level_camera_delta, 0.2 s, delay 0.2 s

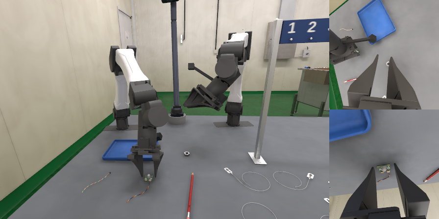R -61 356 444, -4 90 -44, 100 0 -9, 40. L 80 178 603, -64 77 5, 58 43 70, 24. Camera 369, -1 31 95, 100 3 0

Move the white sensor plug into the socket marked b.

R500460516501500501500 L500500500500500500500
